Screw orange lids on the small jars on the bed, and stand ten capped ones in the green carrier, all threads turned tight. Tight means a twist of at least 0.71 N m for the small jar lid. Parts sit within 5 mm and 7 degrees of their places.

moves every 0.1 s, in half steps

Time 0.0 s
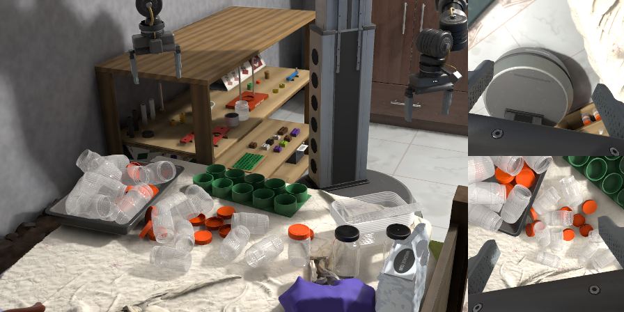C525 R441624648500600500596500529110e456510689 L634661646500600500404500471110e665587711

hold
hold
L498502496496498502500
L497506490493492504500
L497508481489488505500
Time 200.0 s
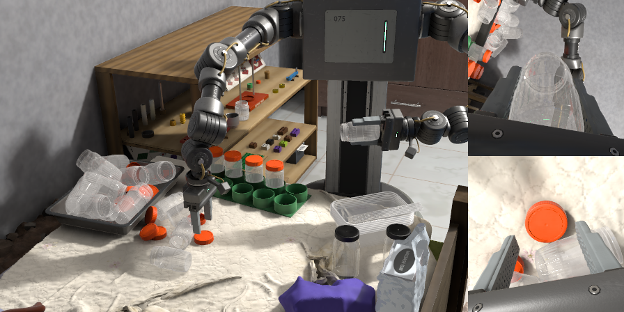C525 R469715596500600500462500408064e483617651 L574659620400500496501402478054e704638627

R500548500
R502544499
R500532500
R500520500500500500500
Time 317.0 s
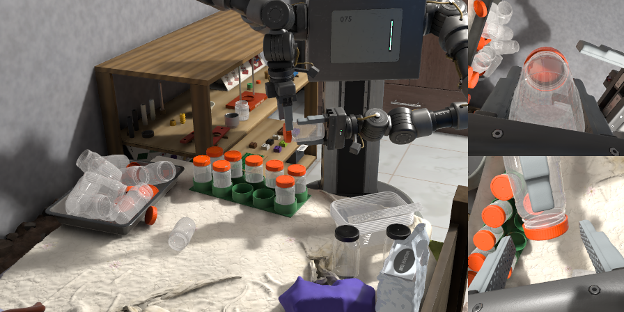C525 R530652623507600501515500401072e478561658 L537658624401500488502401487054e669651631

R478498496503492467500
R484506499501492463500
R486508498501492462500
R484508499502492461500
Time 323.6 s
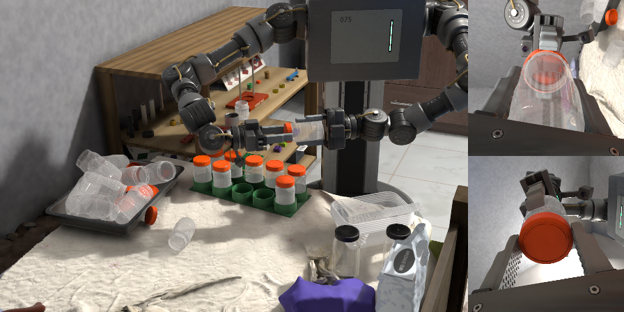C525 R533658624599500512488505599055e454638682 L537658624401500488502598481054e659628621

R500500500514500502500 L501500502486500498500
R499498498519502502500 L500500500481500498500
R499498498519502502500 L500500500481500498500
hold
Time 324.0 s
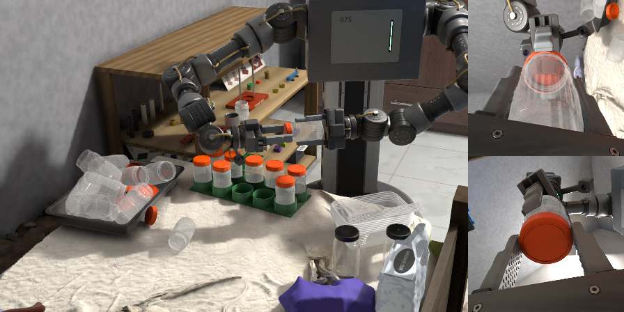C525 R533658623599500511489495599055e454638682 L537658624401500488503596471053e659627621

R500500500 L502500499495500498500
hold
hold
R500500500507500501500 L500500500493500499500
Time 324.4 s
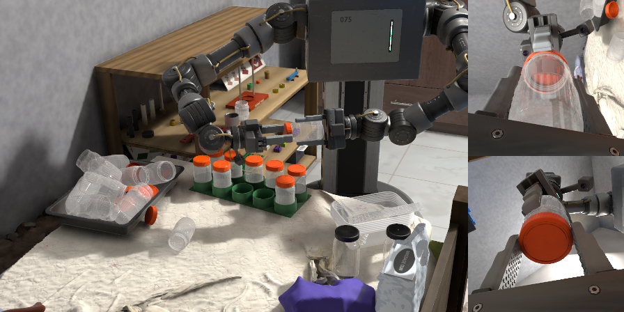C525 R533658623599500511489495599055e454639682 L537659624401500488503595470053e659627621

R500500500510500502500 L500500500490500498500
R500500500513500503500 L501500502488500499500
R500500500513500503500 L501500502487500497500
R500498500512500501500
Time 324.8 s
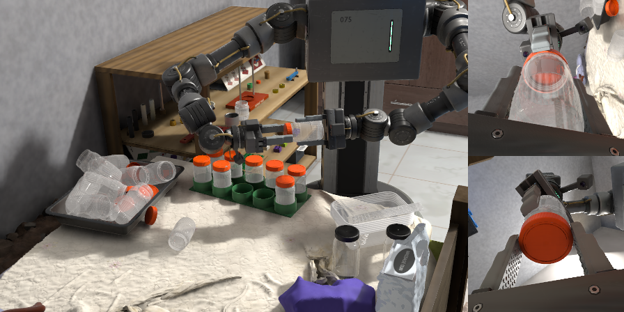C525 R533658623599500512488492599055e454638682 L537659624401500488504595468053e659627621

hold
hold
L500500500493500499523
hold
hold
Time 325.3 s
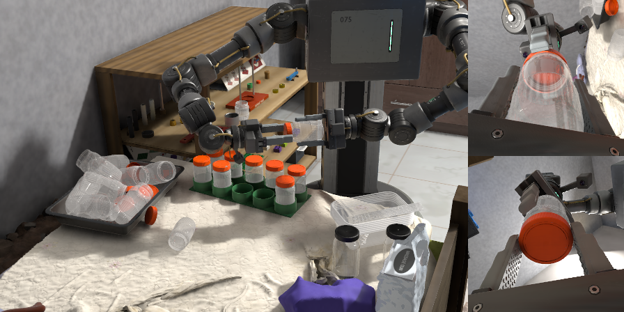C525 R533658623599500512489489599054e454638682 L537659624401500488504594466064e659627621

R500500500
hold
hold
R500500500496500500500 L503498501
